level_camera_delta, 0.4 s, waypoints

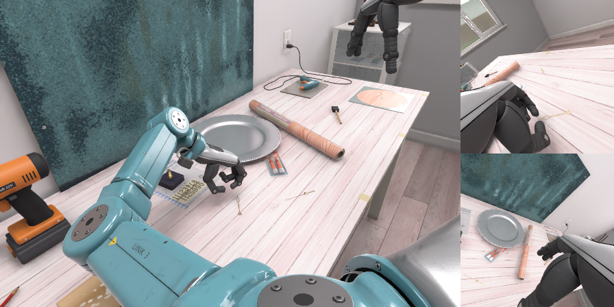R 253 152 545, 0 100 0, -19 0 98, 96, tips 15 -12 123, 21 106 124, 4 106 125. L -22 468 554, 9 99 -13, -89 2 -46, 4, tips 18 -33 106, 18 -62 108, 6 -43 74. Camera 1254, -2 54 84, 100 3 0

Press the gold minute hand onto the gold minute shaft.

R500500500 L521504489500529500499t500500500i500500500m500500500
